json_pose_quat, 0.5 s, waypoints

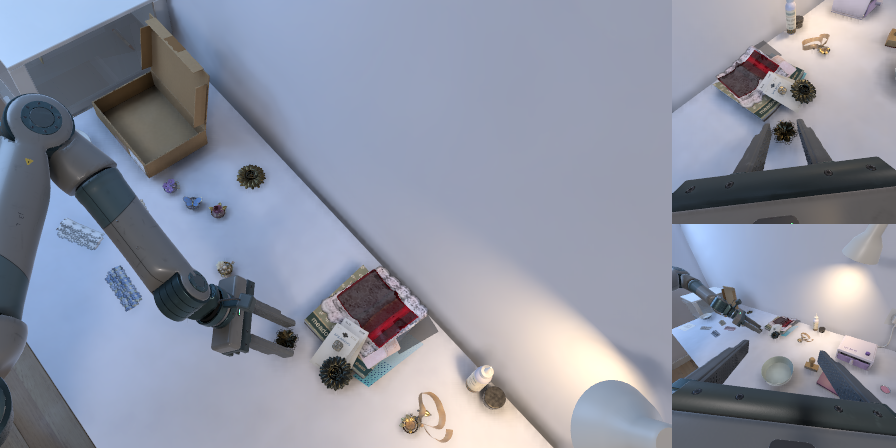R 588 -7 305, 7 91 -41, 96 -17 -23, 128. L 452 490 42, 65 4 -76, 6 -100 0, 48. Camera 486 98 1221, 3 48 -88, 99 8 8
{"right": {"position": [0.588, -0.007, 0.305], "rotation": [0.416, -0.682, -0.491, -0.348], "gripper": 0.128}, "left": {"position": [0.452, 0.490, 0.042], "rotation": [0.010, -0.937, -0.027, -0.349], "gripper": 0.048}}

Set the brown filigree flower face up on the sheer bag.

{"right": {"position": [0.587, -0.007, 0.305], "rotation": [0.416, -0.681, -0.491, -0.348]}, "left": {"position": [0.467, 0.497, 0.073], "rotation": [0.009, -0.936, -0.026, -0.350], "gripper": 0.044}}
